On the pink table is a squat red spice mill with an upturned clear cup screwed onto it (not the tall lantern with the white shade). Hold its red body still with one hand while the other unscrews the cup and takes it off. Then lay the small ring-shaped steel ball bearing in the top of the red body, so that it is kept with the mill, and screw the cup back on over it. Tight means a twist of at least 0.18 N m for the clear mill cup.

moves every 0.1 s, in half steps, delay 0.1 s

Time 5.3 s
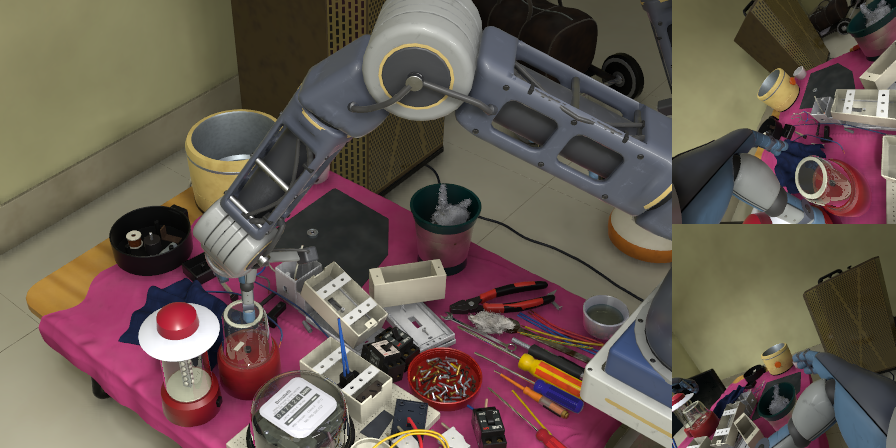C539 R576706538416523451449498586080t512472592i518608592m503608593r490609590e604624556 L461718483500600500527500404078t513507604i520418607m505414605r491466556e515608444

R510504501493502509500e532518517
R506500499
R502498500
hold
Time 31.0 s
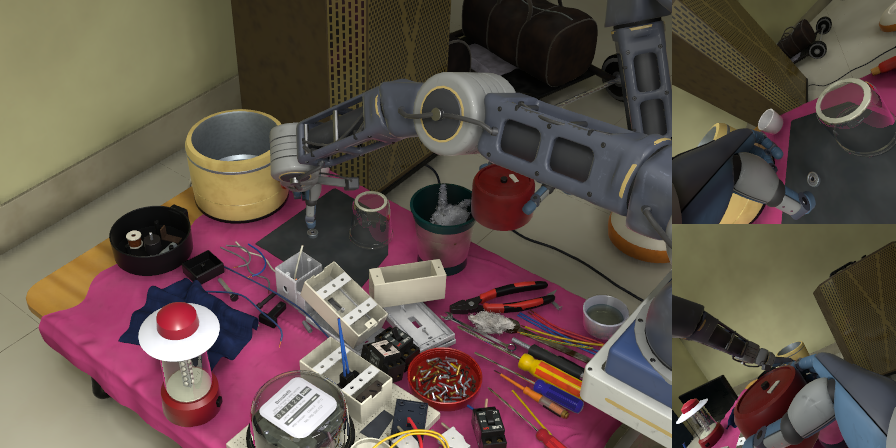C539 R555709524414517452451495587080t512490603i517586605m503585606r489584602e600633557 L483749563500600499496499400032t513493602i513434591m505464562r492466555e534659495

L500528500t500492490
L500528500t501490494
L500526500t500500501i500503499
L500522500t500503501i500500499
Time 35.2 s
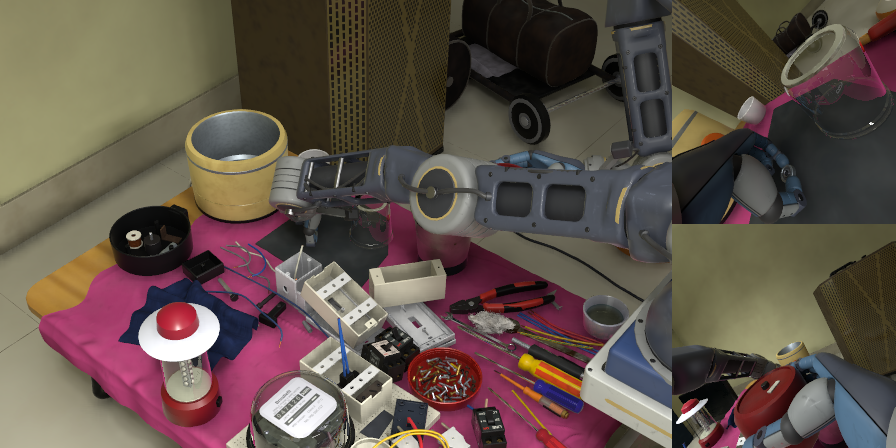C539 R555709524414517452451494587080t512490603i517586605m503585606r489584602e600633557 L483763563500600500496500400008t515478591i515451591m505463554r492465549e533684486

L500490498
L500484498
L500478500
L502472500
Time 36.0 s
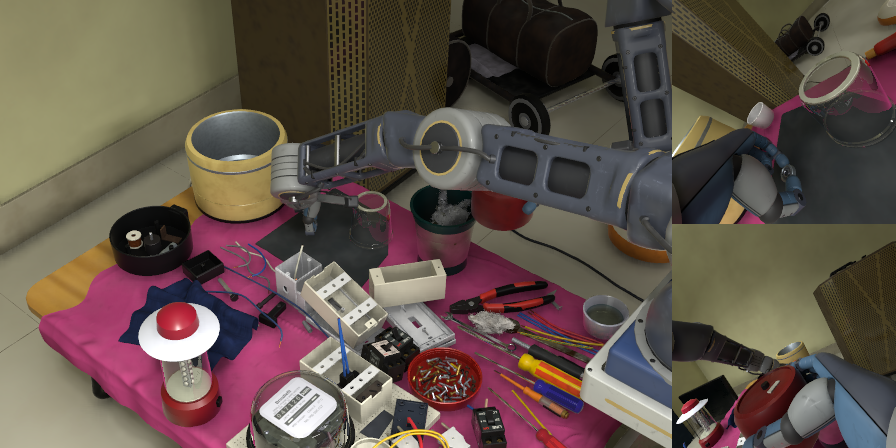C539 R555709524414517452451494587080t512490603i517586605m503585606r489584602e600633557 L483756563500600500496500400008t515477591i515450592m505462553r492464547e534670493

hold
R502498500500500502500 L502478498
L502454498
R500498500498500502500 L504426498
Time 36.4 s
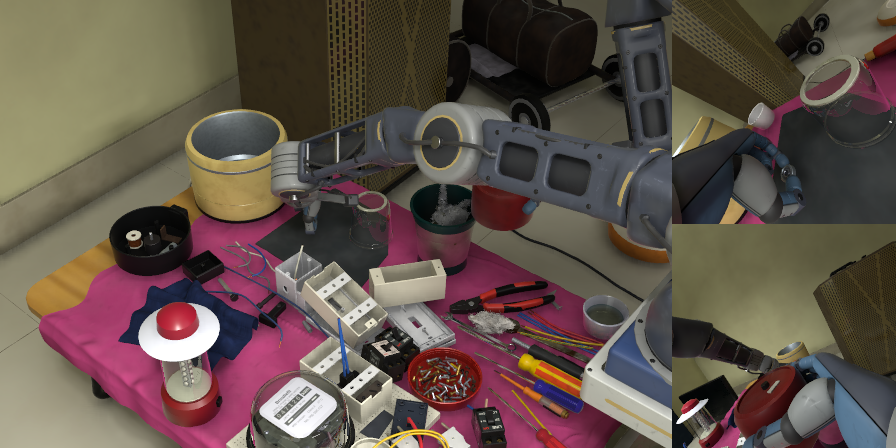C539 R555709524414517452451494587080t512490603i517586605m503585606r489584602e600633557 L483755563500600500496500400008t515477591i515450592m505462553r492464547e534667494

L507412493
R500496500500500502500 L521402488
R502496500500500502500 L536404478500498500500
R502498498498500502500 L553414469
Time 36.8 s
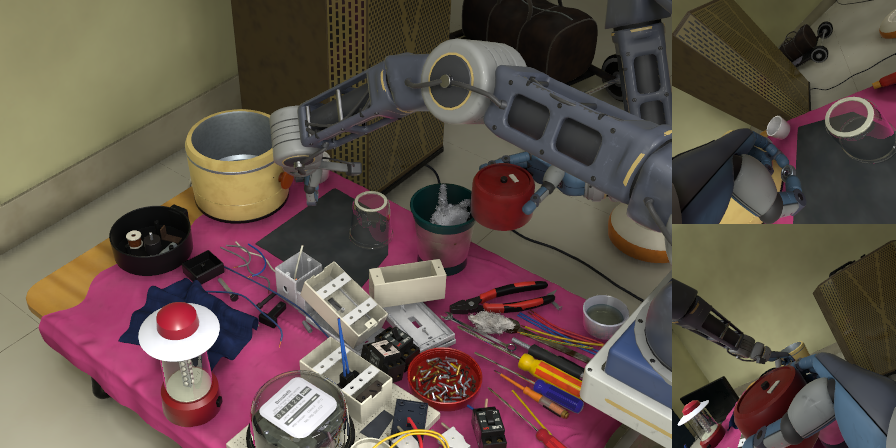C539 R555709524414515452451494587080t512490603i517586605m503585606r489584602e600634557 L485738562500600500496500400008t515477591i515450592m505462553r492464547e537646498

R500498498498500502500 L566426459498498500500
L572434453e545390491
L574436452500498498500e547398485
L574436452500496498500
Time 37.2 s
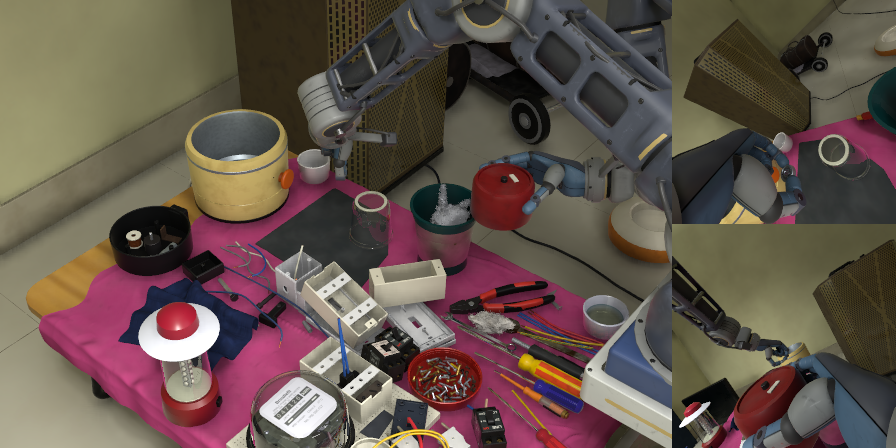C539 R555709524413514452451494587080t512490603i517586605m503585606r489584602e601635558 L498721554499600500497500400008t515477591i515450592m505462553r492464547e545619497

L574436454
L574436454498498500500
L572436453498496500500
L574438454
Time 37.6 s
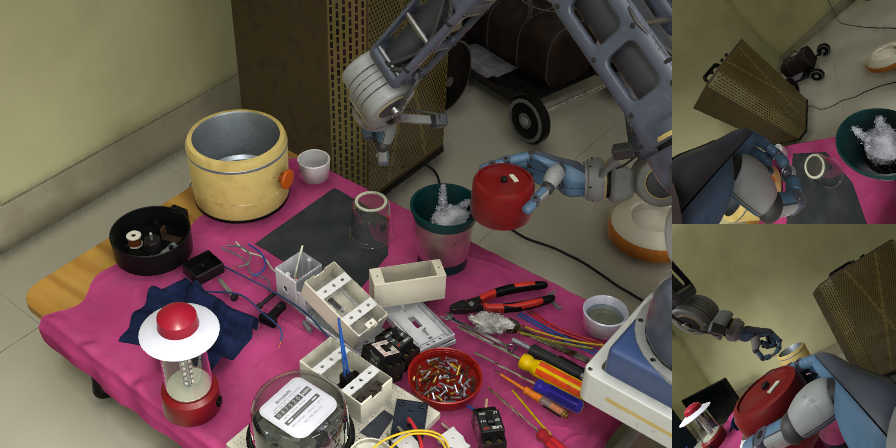C539 R555709524413514452451494587080t512490603i517586605m503585606r489584602e601635558 L513708544499600500500500400008t515477591i515450592m505462553r492464547e555599491

L576442452500498498500
L581456450500498498500
L585474447500496500500e553452463
L587496447e550466477
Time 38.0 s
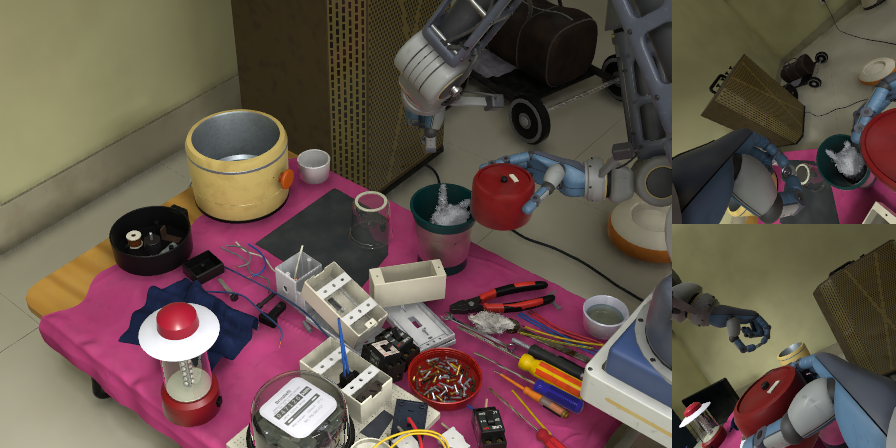C539 R555709524413514452451494587080t512490603i517586605m503585606r489584602e601635558 L529696534500600500502500400008t515477591i515450592m505462553r492464547e566583481

L581510448500498500500
L564524459
L544532473500498498500
L521534486t498498498r500499500
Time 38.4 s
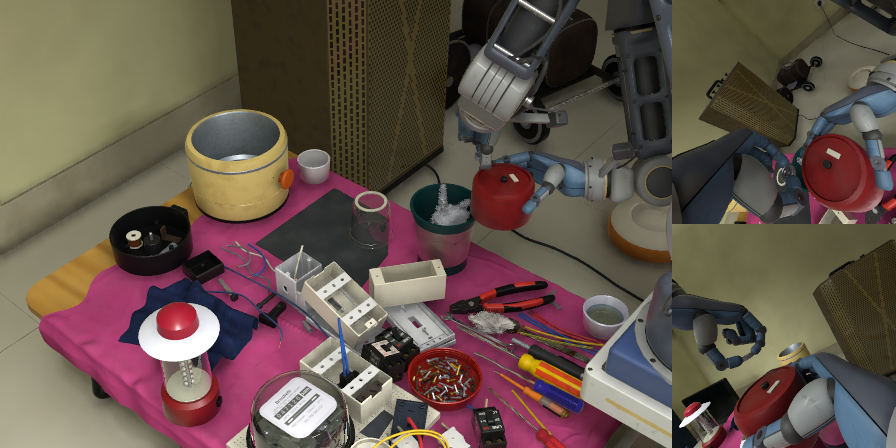C539 R555709524413514452451494587080t512490603i517586605m503585606r489584602e601635558 L546698524500600500504500400008t515477591i515450592m505462553r492464547e575579478

L506532495
L500526500
L500518500t499498499i501506497
L502508500500500502500t500499500i500502499
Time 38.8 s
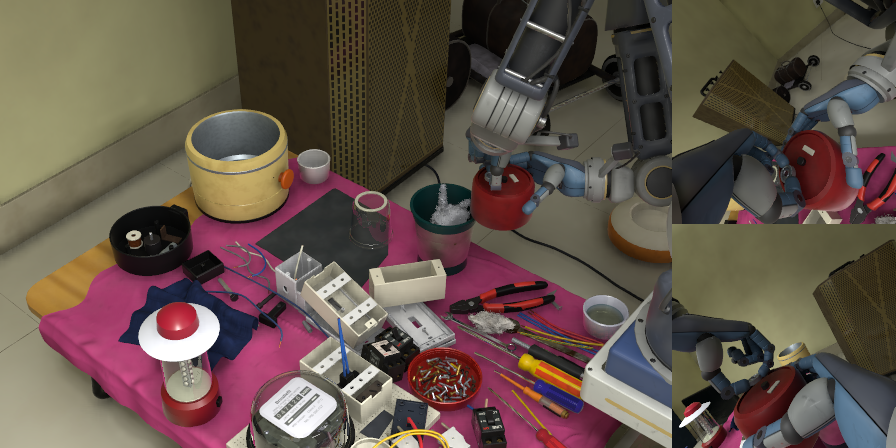C539 R555709524413514452451494587080t512490603i517586605m503585606r489584602e601635558 L548705522500600500505500400009t513477590i515450592m505462553r492463547e575583484

Lt501501500i500499500
Lt500504500i499497500
Rt498528502i501475503m500487501 Lt500506500i500495500
Lt498511500i498484499m500501504r500502503
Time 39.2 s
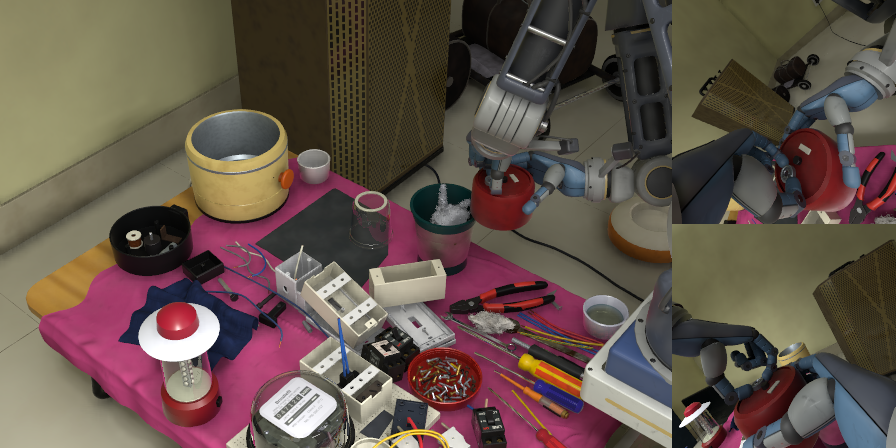C539 R555709524413514452451494587080t512490603i517586605m503585606r489584602e601635558 L549706523500600500505500400011t514479591i515449592m505462553r492463547e575584485

Lt500506500i499487500m500501506r500501504
Lt500502500i499492500m500501506r500501504
Lm500500505r500501505
Lm500500504r500501504
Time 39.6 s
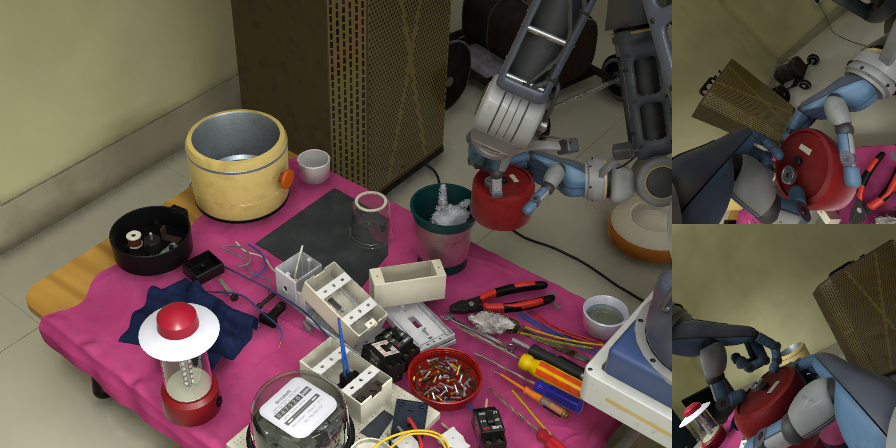C539 R555709524413514452451494587080t511489603i518586605m503585607r489584602e601635558 L549706522500600500505500400025t513487591i514436592m505464558r492465550e575584485

Lr500501504
hold
hold
Rt501528502 L500480498
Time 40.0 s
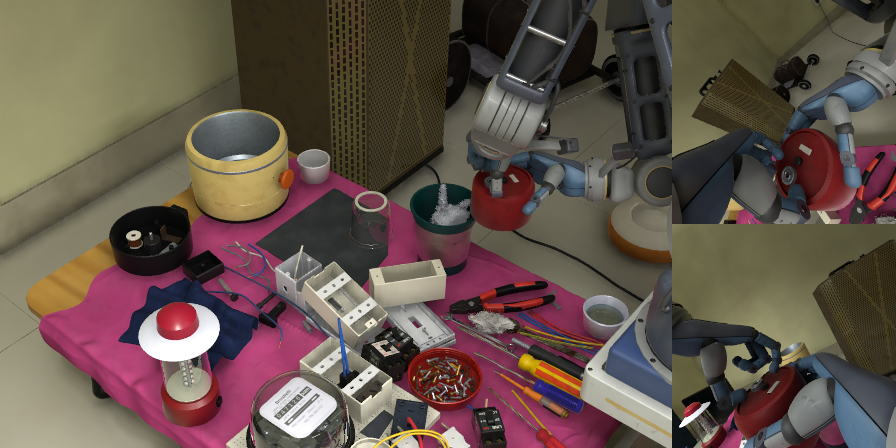C539 R555709524413514452451494587080t510489603i518586605m503585607r489584602e601635558 L549706523500600500505500400024t513486591i514436592m505464562r492466555e575584485

L496462500t500501500i500499500
L485456514
L473462529500498500500t500503500i499496500
L454478545t499504500
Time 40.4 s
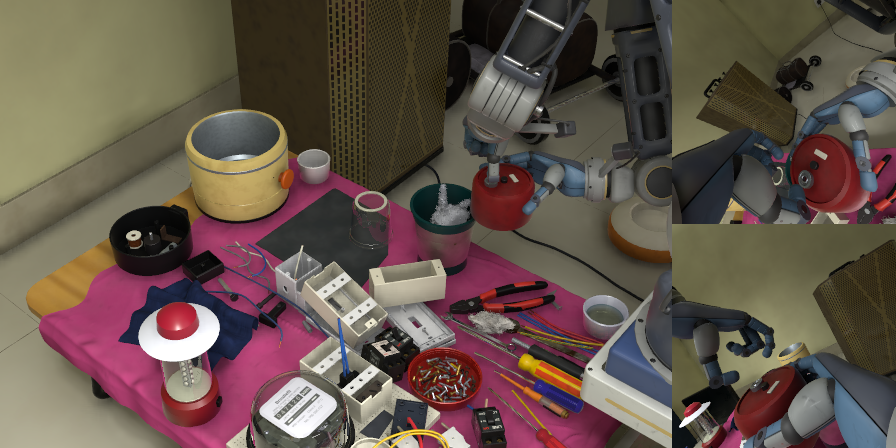C539 R555709524413514452451494587080t511489603i518586605m503584607r490584602e601635558 L546699524500600500505500400025t513487591i514435592m505464562r492466555e575580480

L438496559500496500500t499504500i499495501
L432516565t500505502i500495502
L434530565500496500500i500496503
L438544559t500505505i500495505
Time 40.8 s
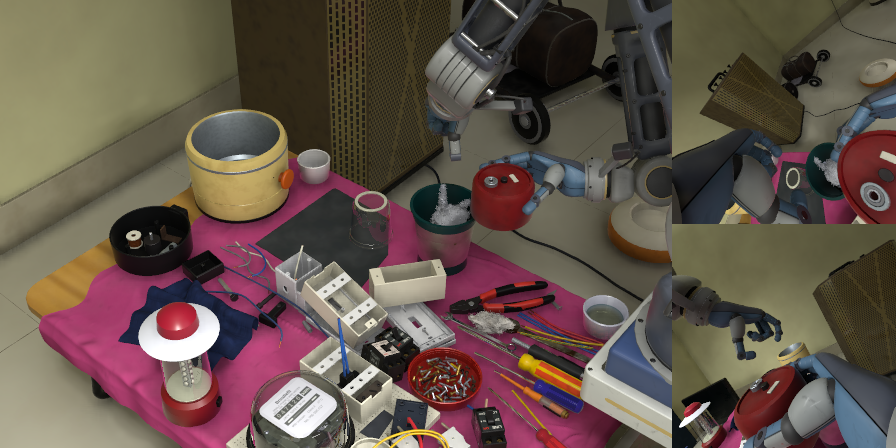C539 R555709524413514452451494587080t511489603i518586605m503584607r490584602e601635558 L534700537500600500507500400033t513492592i513429593m505464562r492466555e570584483

L439552556500496500500t500504505i500496505
L443556556t500505507i500495506
Rt502528502i499475502 L443558554502496500500i500496505
L445562552502496502500t500506506i500495506
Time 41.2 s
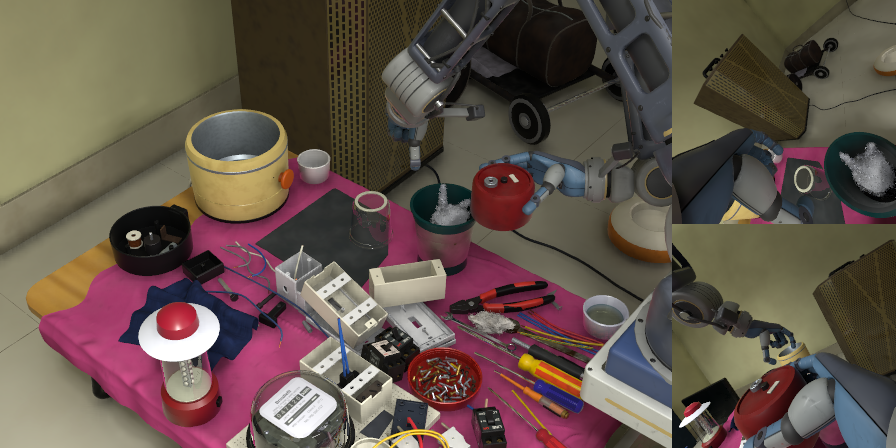C539 R555709524413514452451494587080t511489603i518586605m503584607r490584602e601635558 L521711549500600499509499400042t513497599i512423600m505464562r492466555e561598493

L449566549502496502500
L458568540t500506504i500496503
L467568531500496500500i500497501
L478556522t500503501
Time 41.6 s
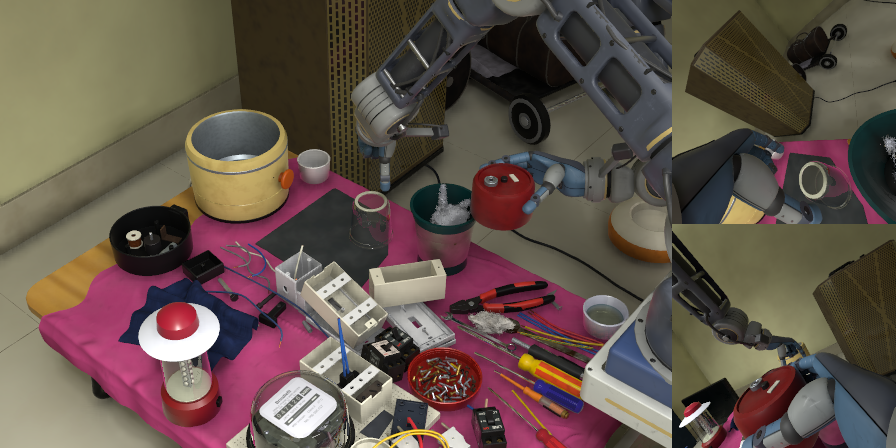C539 R555709524413514452451494587080t513489603i517585605m503584607r489583603e601635558 L510726559500600500512500401052t513504604i512416605m505464562r492466555e553615500

L485542514
L492520505t500501500
L498506502
hold
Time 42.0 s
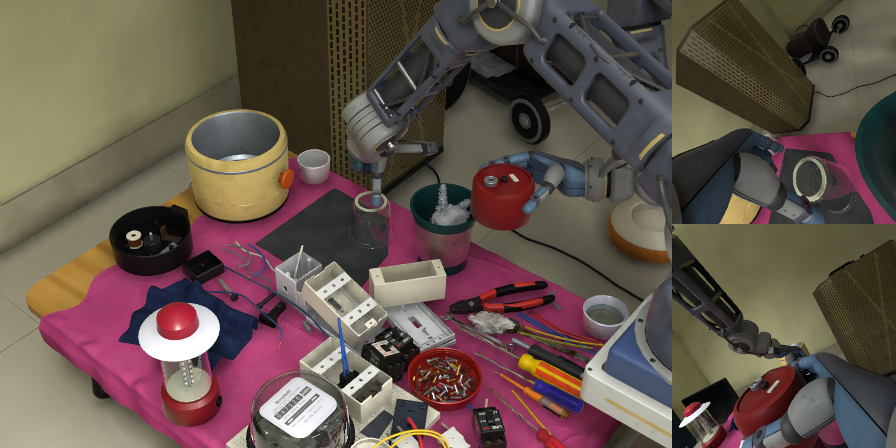C539 R555709524413514452451494587080t513489603i517585605m503584607r489583603e601635558 L508734562500600499513499401054t513506605i512415605m505464562r492466555e550626503

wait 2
Rt499528502m501488500r501492501 Li501499500m500500504
Lt500502500i504498500m499496519
Lt500503499i506496499m498477536
Lt500503499i506496499m499456538
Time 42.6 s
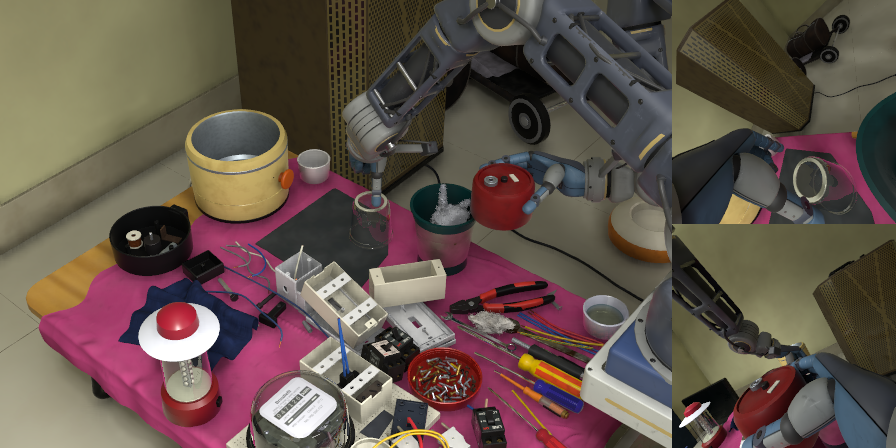C539 R555709524413514452451494587080t513489603i517585605m503584607r489583603e601635558 L508734562500600500513500401055t513507604i514415605m505464568r492466555e550626503

Li504497499m500452524
Lm502468507
Lt500501500m502484500
hold
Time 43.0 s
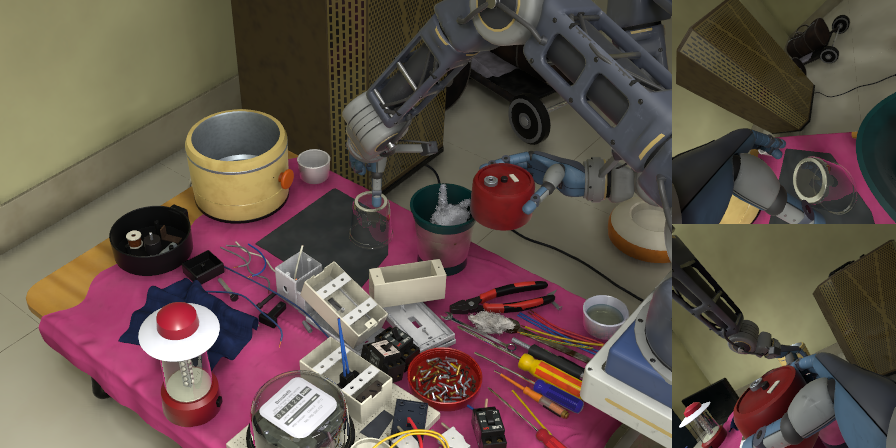C539 R555709524413514452451494587080t512489603i517585605m503584607r489584603e601635558 L508734562500600500513500401081t512510603i519413605m504417606r492466555e550626503

hold
L500512498i500501500m500501500
L502528498t500495501m500503500
L502538498t500496501i500502500m500504500
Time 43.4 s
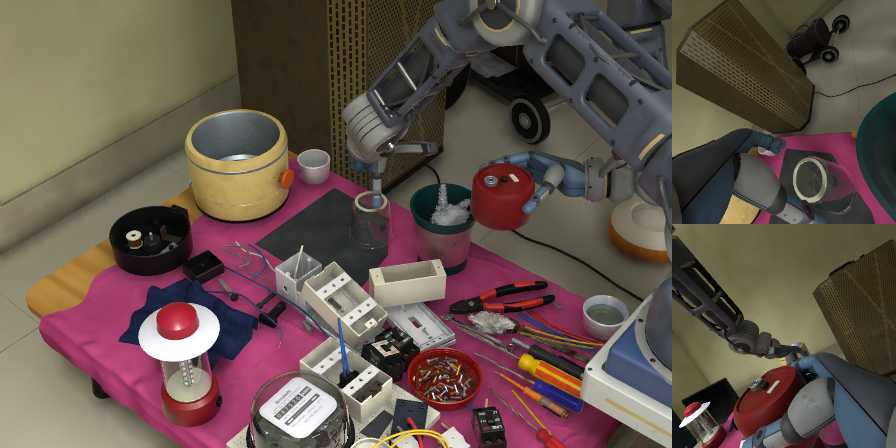C539 R555709524413514452451494587080t512489603i517585605m503584607r489584603e601635558 L508735562500600500513500401081t512510603i519414605m506411605r492466555e550626503

L502540498t500493501i501501499m500505500
L500538498i501500499m500505500
L500532500i501498499m500504500
L500518500i500497498
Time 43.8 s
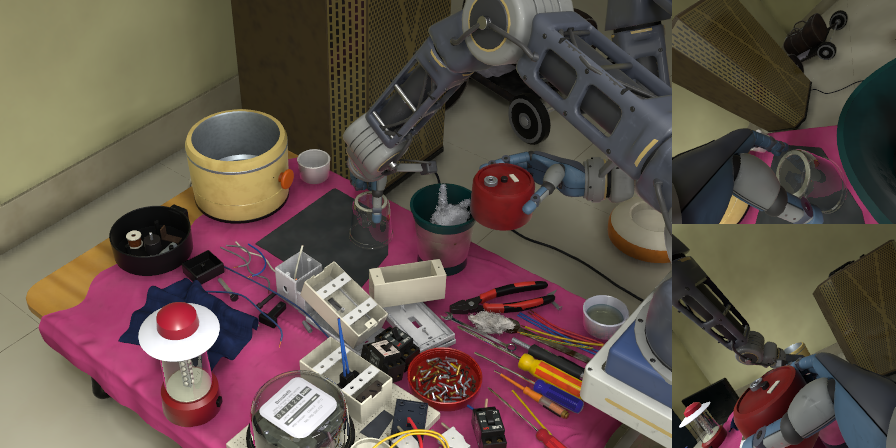C539 R555709524413514452451494587080t512489603i517585605m503584607r489584603e601635558 L508744561500600500513500401072t513503605i520420607m506417605r492466555e548633504

Rt498528502m501488500 Lt500497500i500494498
Lt500492501i500497499m500503500r500500499
Lt500490501i500498500m500505500r500500497
Lt500487501i500502500m500507500
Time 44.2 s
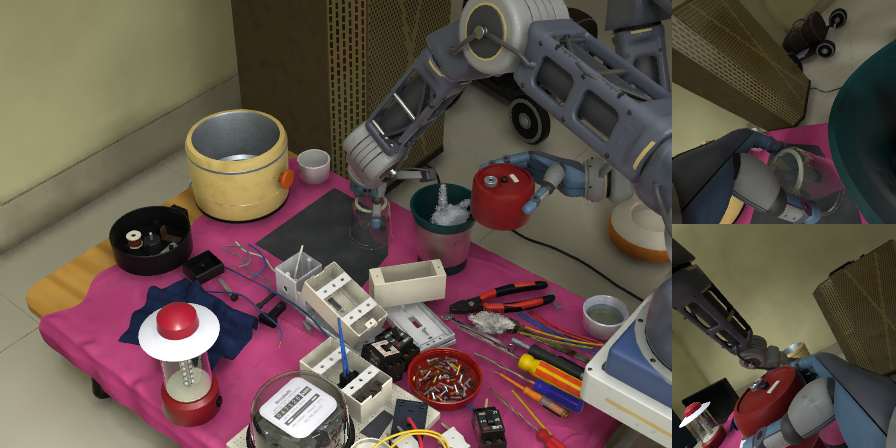C539 R555709524413514452451494587080t512489603i517585605m503584606r490584603e601635558 L508746562500600500513500401068t513500605i520420607m505419605r492466555e547636504

Lt500488500i500503500m500506500
Li500505500m500506499r500500498
Li500504500m500507499r500500498
L500500500t500491499m500508499r500500498
Lt500490499r500500498
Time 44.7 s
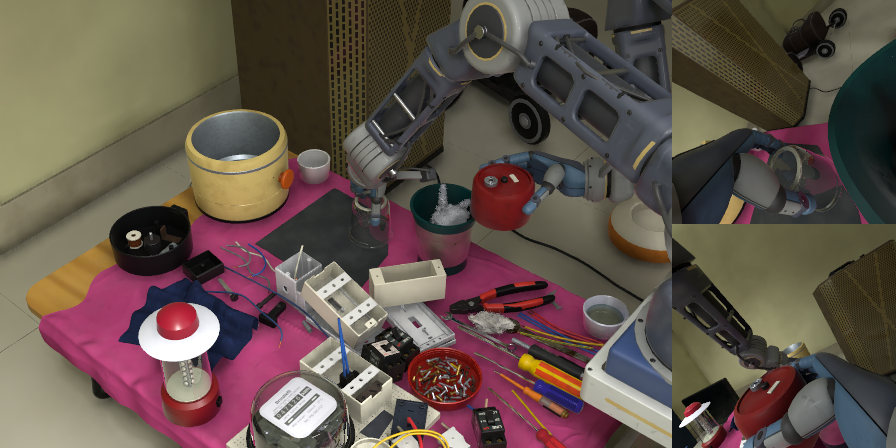C539 R555709524413514452451494587080t511489603i517585605m503584606r490584603e601635558 L508746562500600500513500401058t513493605i520423607m505423605r492466551e547636504

Lt500489499i500503500m500508500r500500498
Lt500488499i500504500m500509500r500499498
hold
hold
L502476498t500484499i499506500m500511499r500499499
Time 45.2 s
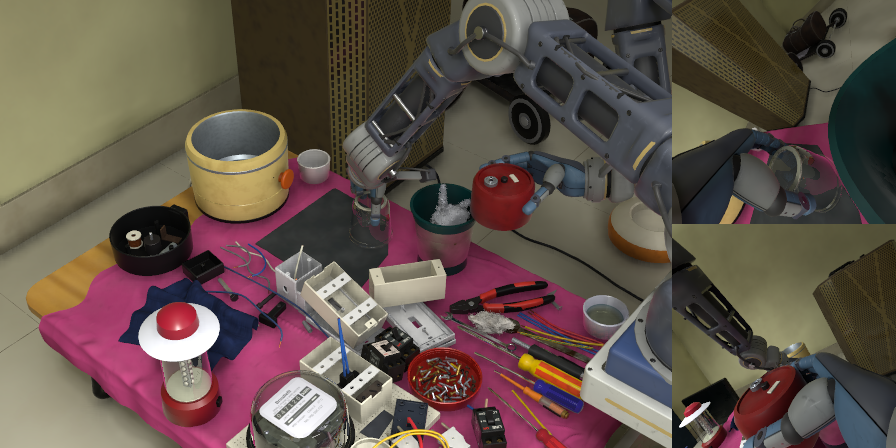C539 R555709524413514452451494587080t511489603i517585605m503584606r490584603e601635558 L508746562500600500513500401058t513494605i520423606m505423605r492465548e547636504

L502452498t501472495i499512500m500517498
L504426498t502466492i499515499m500520496
L509414491t502465492i499516499m500521496
L513400489
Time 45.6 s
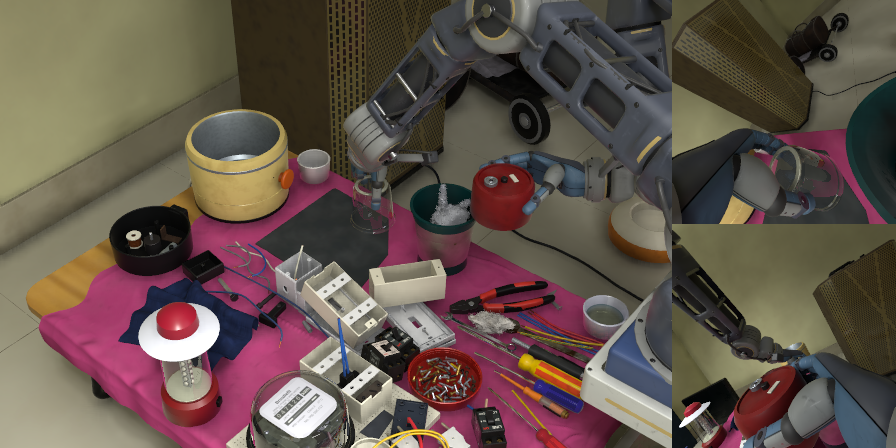C539 R555709524413514452451494587080t511489603i517585605m503584606r490584603e601635558 L508735561500600500513500401056t513492605i520424606m505424605r492464548e549628503

L517394486t502465491r500499499
L524392479i498516499
Rt501528502i500475502r500492501 L533398471
L544408461
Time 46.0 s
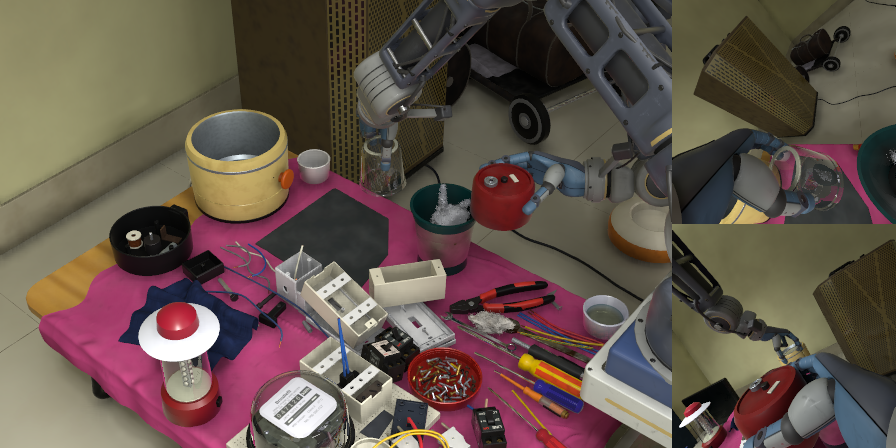C539 R555709524413514452451494587080t511489603i517585605m503584606r490584603e601635558 L513714557500600500513500401056t513492605i520424606m506424605r492463547e554609498

L554416454500500500500
L559420448e551418451
L563422447
L563424445
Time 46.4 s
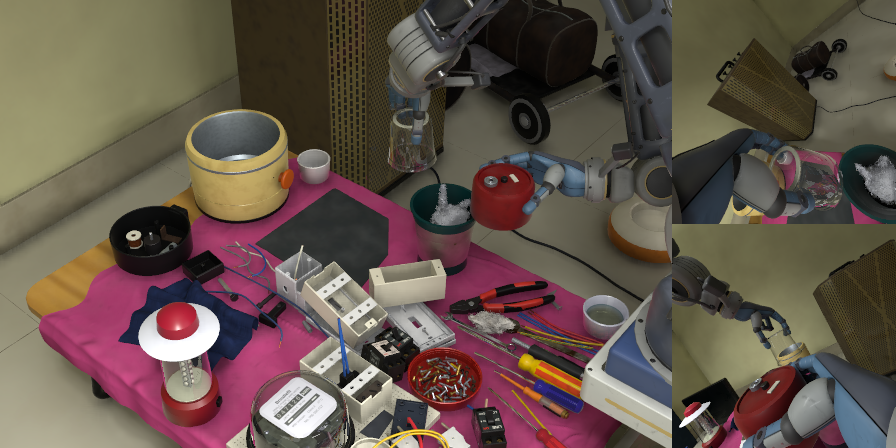C539 R555709524413514452451494587080t512489603i517585605m503584606r489584603e601635558 L524696548500600500513500401056t513492605i520424606m506424605r492463547e564590488

L561430446500498500500
L561446448500490500500
L557464452500480500500
L552480457500470498500
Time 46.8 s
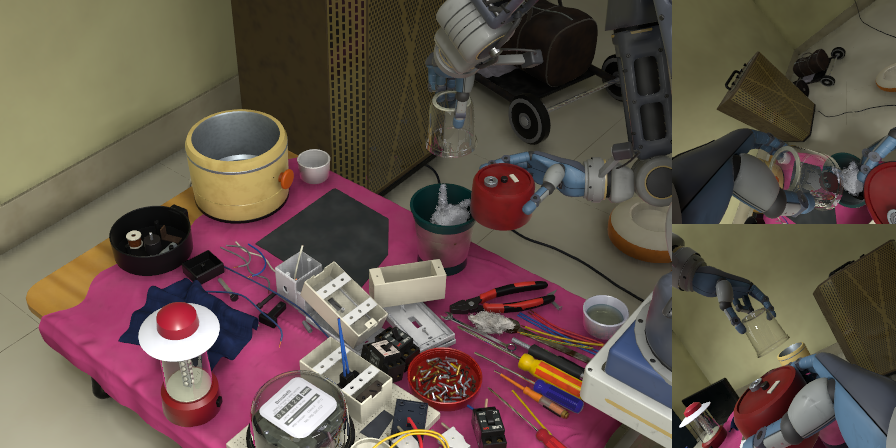C539 R555709524413514452451494587080t512489603i517585605m503584606r489584603e601635558 L537683537499600500518501402056t513492605i520424606m506424605r492463547e574576474

L548492459500464498500
L548500459498462500500
L546504459498462500500
L541508464500462500500
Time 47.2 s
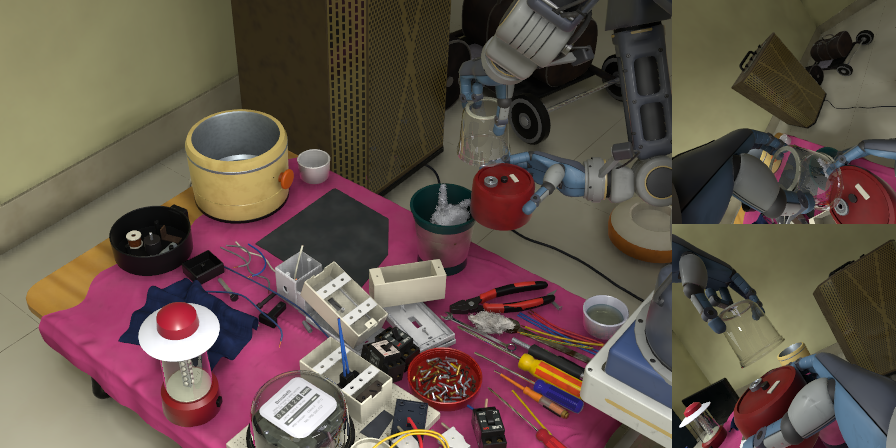C539 R555709524413514452451494587080t512489603i517585605m503584606r489584603e601635558 L547682528500600500543500410056t513492605i520424606m506424605r492463547e586570467

L533514471500464500500e589512521
L522518482500472500500e573520529
L511516493500480500500
L504510498
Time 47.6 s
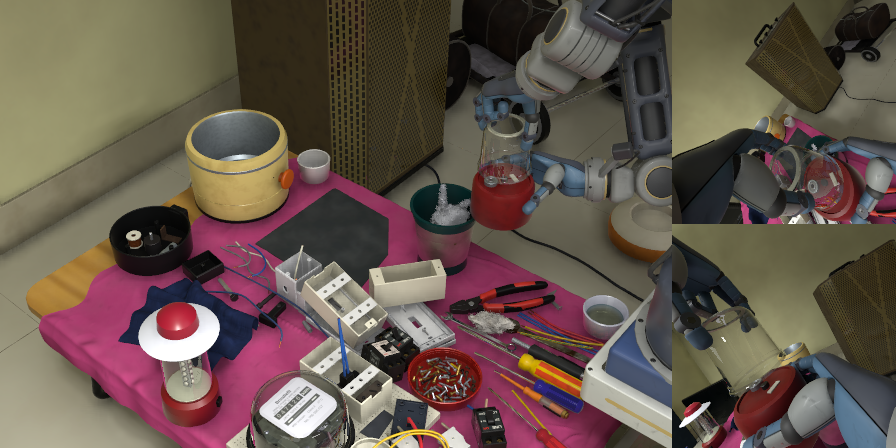C539 R554709524413514452451494587080t512489603i517585605m503584606r489584603e600635558 L553685522500600500563500422056t513492605i520424606m506424605r492463547e603572470

L502502500500496502500
hold
L500498500500500500500
hold
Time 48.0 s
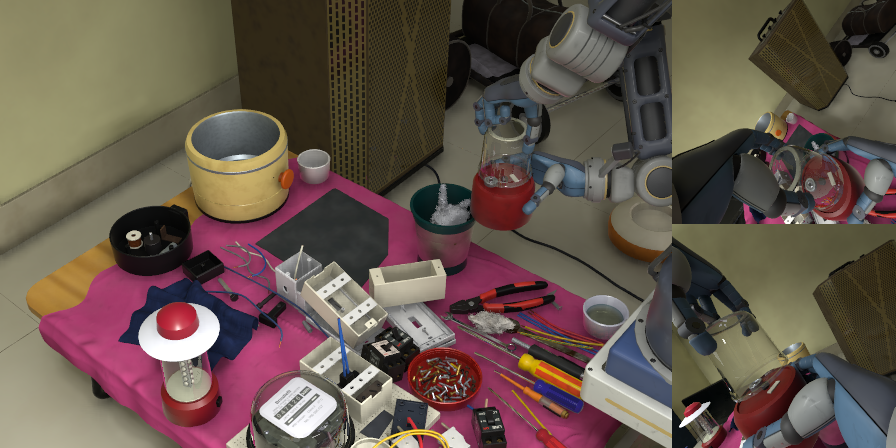C539 R555709524413514452451494587080t512489603i517585605m503584606r489584603e601635558 L553686522500600500565500424056t513492605i520424606m506424605r492463547e607574472

Lt503465492
hold
L502500496
L501504494
L501510494
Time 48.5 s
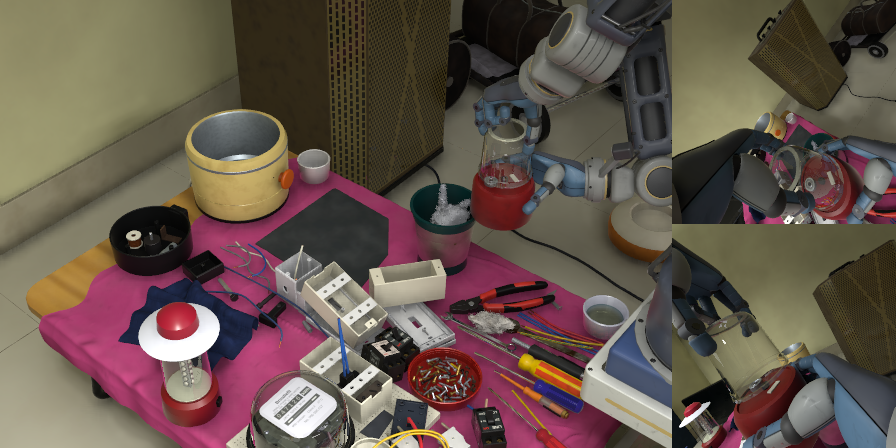C539 R555709524413514452451494587080t512489603i517585605m503584606r489584603e601635558 L553687522500600500565500424056t513492605i520424606m506424605r492463547e606574472

L500512496
L500510498
L500506500500502500500
L502502500500510500500
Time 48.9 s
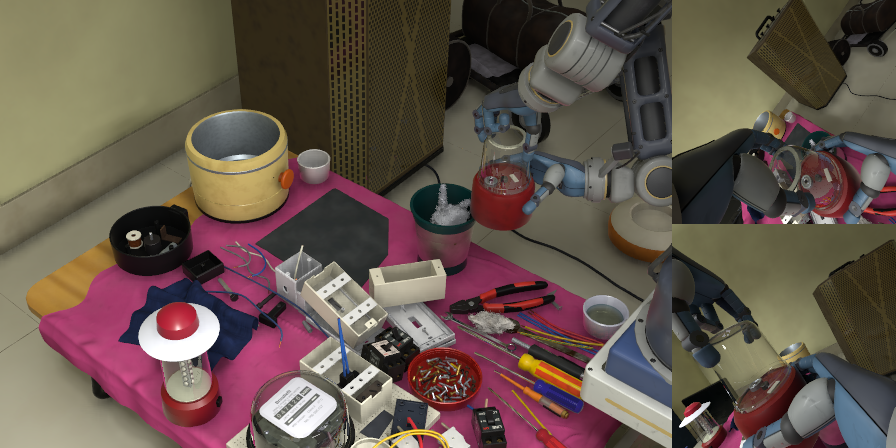C539 R555709524413514452451494587080t512489603i517585605m503584606r489584603e601635558 L553689522500600500565500424056t513492605i520424606m506424605r492463547e607576475

L502498500502520500500
L502498498502532500500
L500498498500546500500
L500498500500570500500
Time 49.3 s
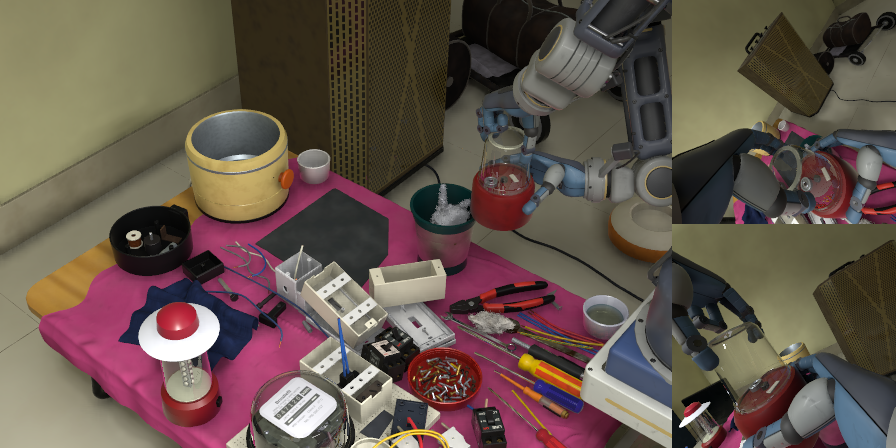C539 R555709524413514452451494587080t512489603i517585605m503584606r489584603e601635558 L553689522500600500550500414056t513492605i520424606m505424605r492463547e603575475

L502498500500590500500
L502498500500600500500
L502498500500604500500e445522530
L500500498500604500500
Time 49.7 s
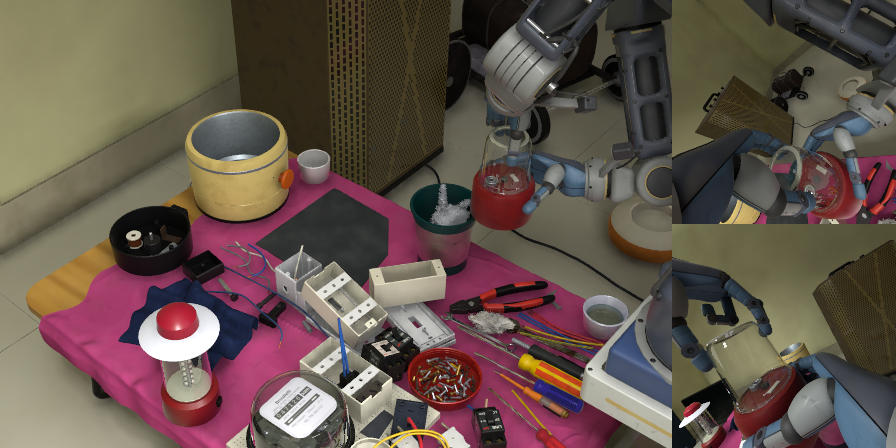C539 R555709524413514452451494587080t512489603i517585605m503584606r489584603e601635558 L553689522499600500487500401056t513493605i520425606m505424605r492463547e589575475

L500500498500602498500
L500500498500602498500e466538542
L500498498500604500500
L500498500500604500500
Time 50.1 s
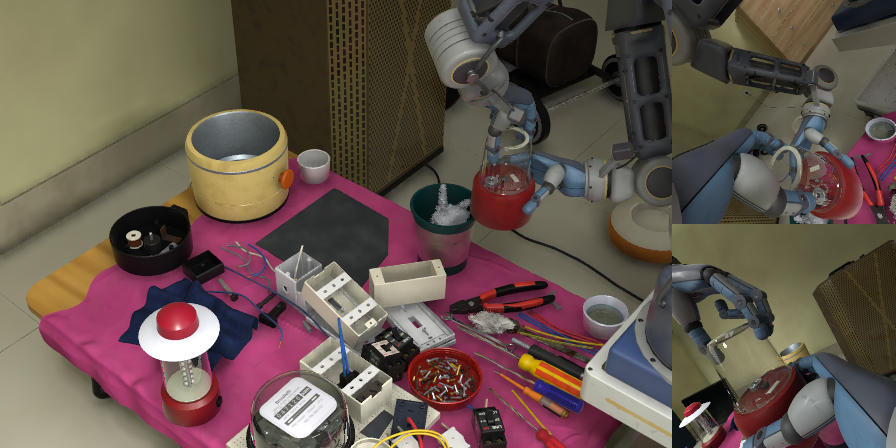C539 R555709524413514452451494587080t512489603i517585605m503584606r489584603e601635558 L553690522500600500422500437056t513493605i520425606m505424605r492463547e580581484

L500498500500602500500e488540539
L500500500498602500500
L500500500498596500500
L500498500500572500500
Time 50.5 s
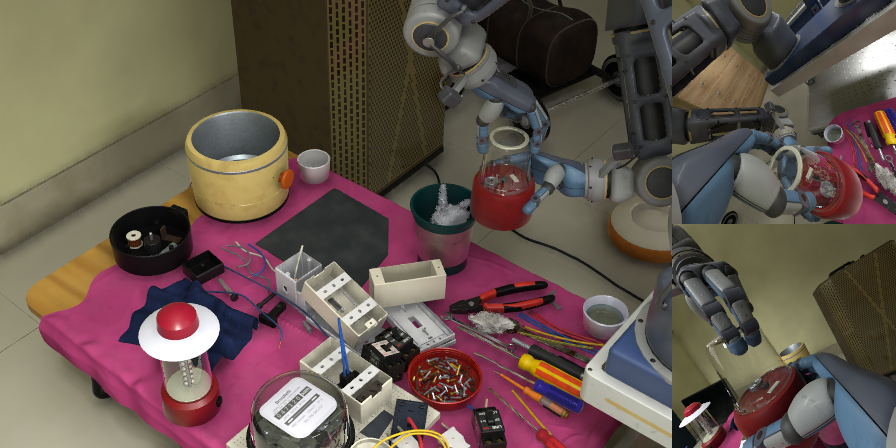C539 R555709524413514452451494587080t512489603i517585605m503584606r489584603e601635558 L553690523500600500400500508056t515493605i519424606m505425605r492463547e577589491

L500498500500546500500t499465491i499517499e490508505
L500498500500522500500
L500498498500508500500t496464491
hold
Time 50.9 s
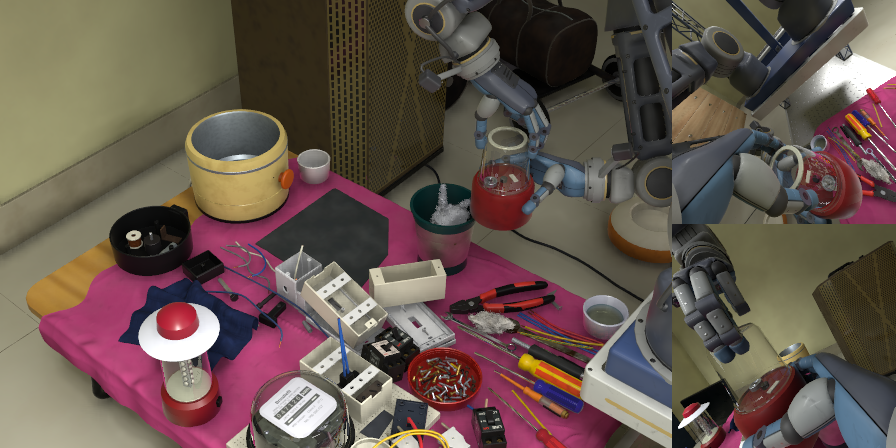C539 R554709524413514453452494587080t512489603i517585605m503584606r489584603e601635558 L553690523500600500407500536056t517493605i518425606m505425605r492463547e576592493

Lt495465491i501517500
hold
L502498500500504500500
L502498500500510500500t494465491m501520496e492500497
L502498498500512500500e487498495
L500498498500510502500
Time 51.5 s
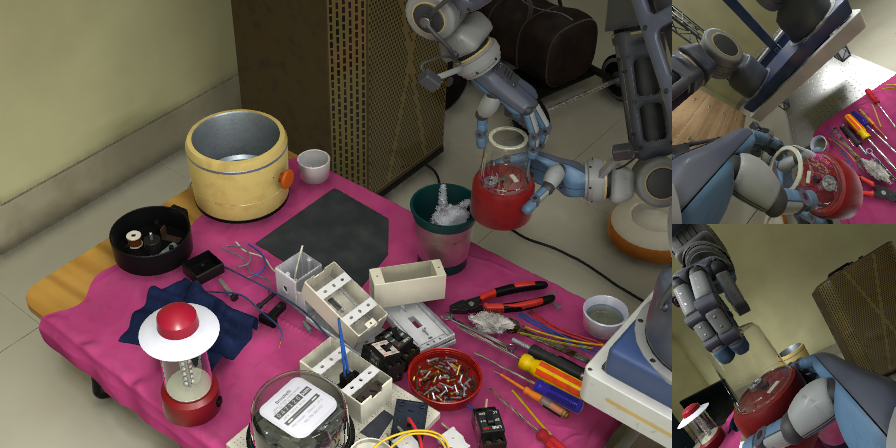C539 R555709524413514453452494587080t512489603i517585605m503584606r489584603e601635558 L553690523500600500408500538056t516493605i519425606m505425605r492463547e575592493

L500498498500508502500t493464491i501517499
hold
Lt491464491
hold
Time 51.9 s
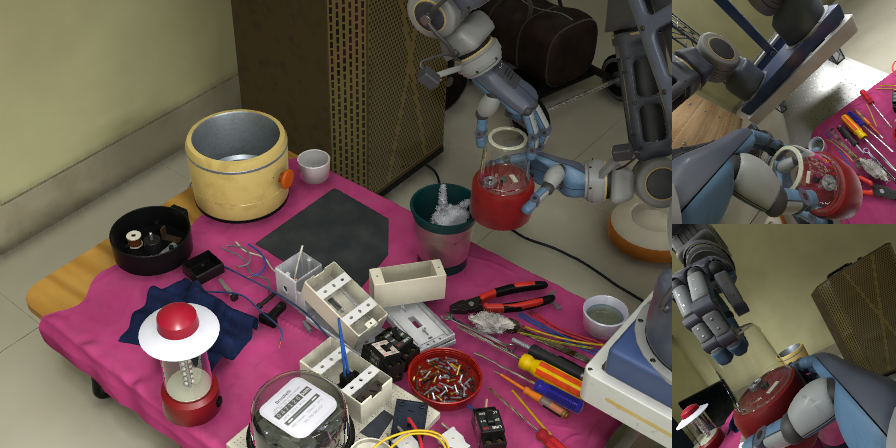C539 R554709524413514454452494588080t512489603i517585605m503584606r489584603e601635558 L553690523500600500409500541056t517493605i518425606m505425605r492463547e574591492

Rt499521503i499481503m500491500r501494501
R502498500t500507502i500494502m500497501r500498500 Lt490464490
Rt500499500i500501500m500501500r500501500
Rt500496499i501504499m501504500r500505500
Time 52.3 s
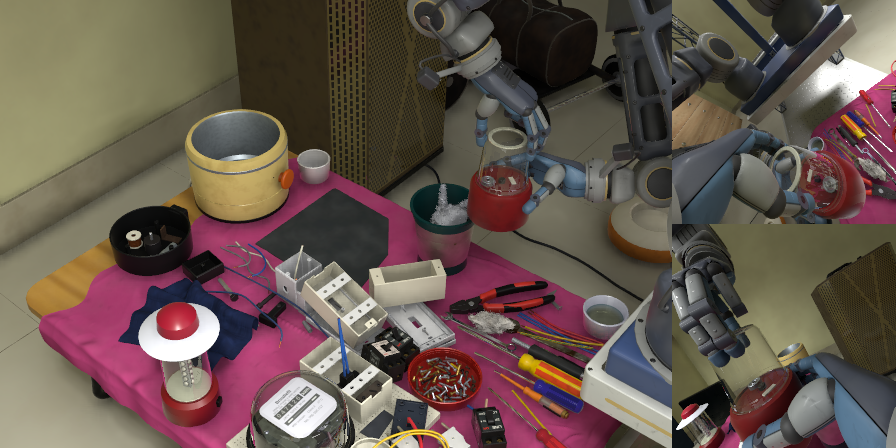C539 R555709524413514453452495588080t513489603i516585606m503583607r489582603e601635558 L552690523499600500409499541056t510493604i520425606m506425605r492463547e574591492

Rt500495498i501506498m500507498r500507500 Lt500465492i499514500
Rt500489495i501517490m500519490r500517492 Lt507466492
Rt500484490i501521484m500520488r500519489 Lt510466493
Rt499487490i501519485m500513491
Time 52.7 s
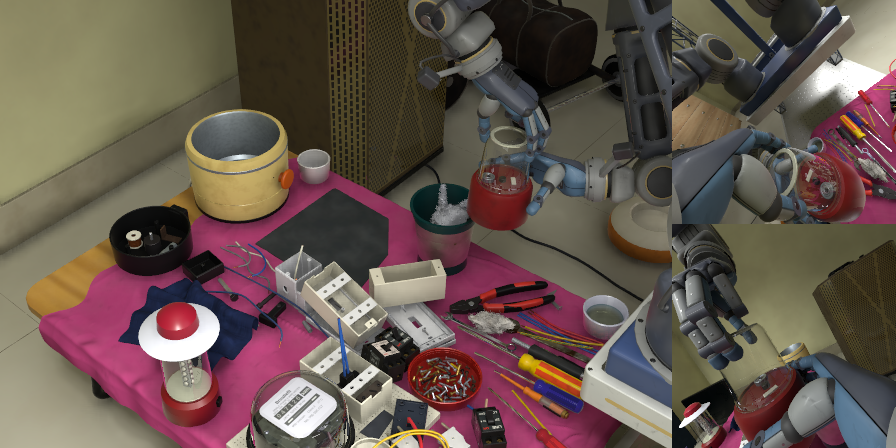C539 R555709524413514452451494587080t512481600i517596601m503596602r489594599e601635558 L553690523500600500410500543055t502492603i522427606m507424605r492463547e575591493

Rt500493494i500508494m500507495r500510493 Lt511465492i497514499
Ri500500501
Rt498500500
R504498502 Lt507464492i497515499m498521495
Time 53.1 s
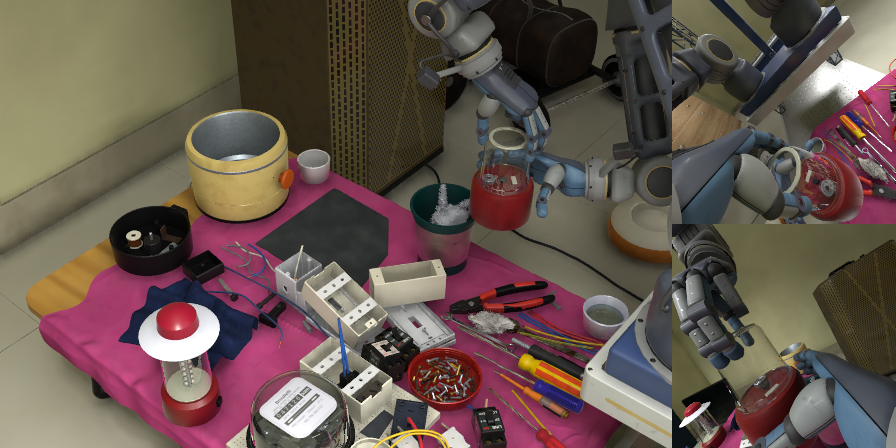C539 R555709524413514452451494587080t512471593i518608592m503607594r489607591e601635558 L553690523500600500410500543055t509493604i521426606m507424605r492463547e575591493

R508498503t500500499
R519496510 L492496497500494500500e483498494
R532494519t502500500e538494514 L481496492500486500500e471496487
R547492529t501500500e567490523 L466496485500478500500e462496482
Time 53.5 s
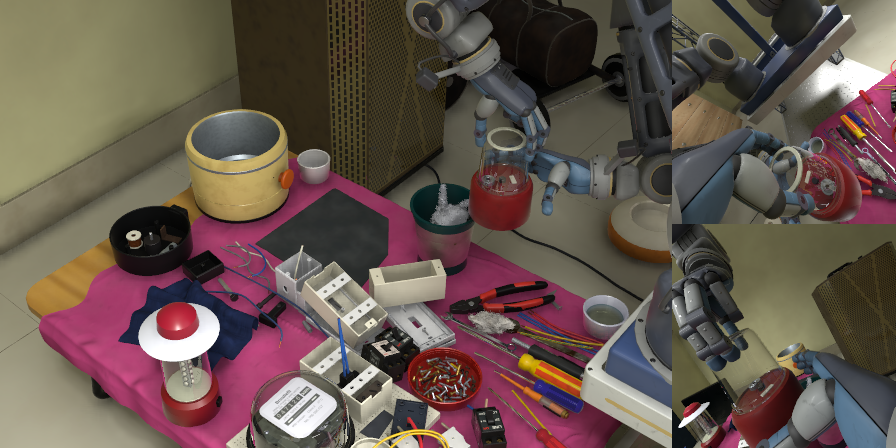C539 R557709526413514452451494587080t512472592i518607593m503607594r489608590e602634558 L551690522500600500408500540056t512493605i520425606m505425605r492463547e573591492

R562490538 L458496480500470500500
R573488543 L447498477500464500500
R577488546 L443496478500462500500
R573490545 L441496476500462500500
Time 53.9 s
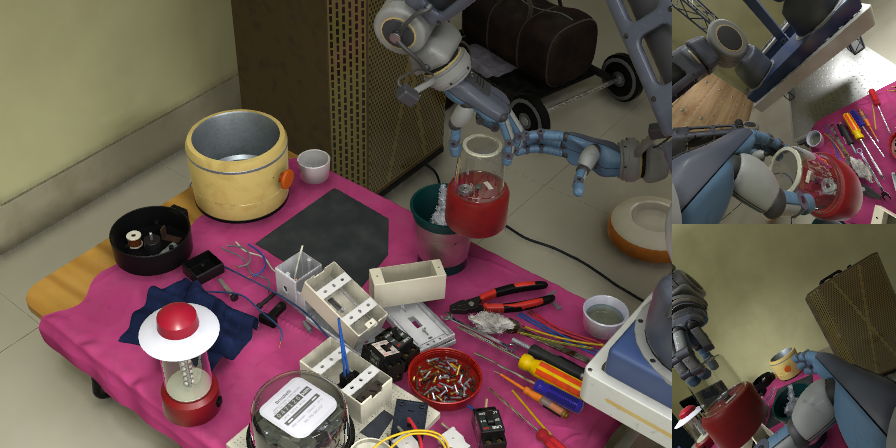C539 R571707534413514452451494587080t513472592i518607593m503607594r489608590e616631562 L542690518500600500402500518056t512493605i519425606m505425605r492463547e566591489

R564490540 L443496476500462500500
R549490531e528488501 L443496476500460500500
R536494520 L443496478500460500500
R519496510 L443496478500462500500
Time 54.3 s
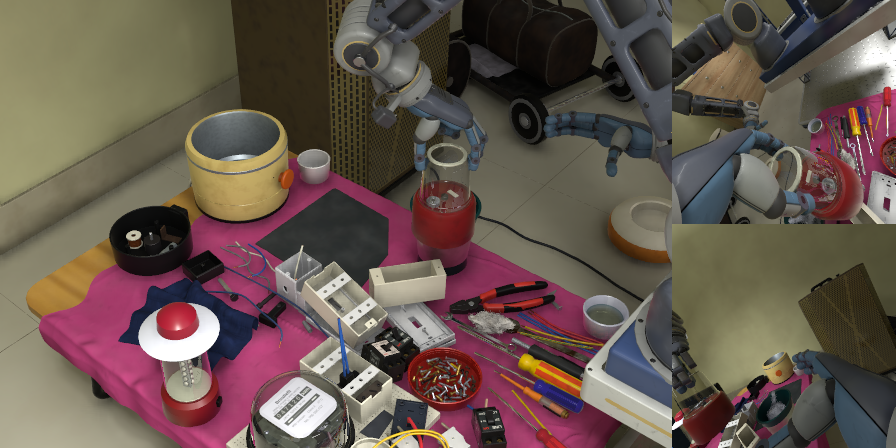C539 R583705542413514452451494587080t513472592i518607593m503607594r489608590e626627563 L529690513500600500401500489056t512493605i519425606m505425605r492463547e558591485

L443498478502462500500e473508489
L441496476502462502500t504464491
L443496476500462502500
L443496476500460500500
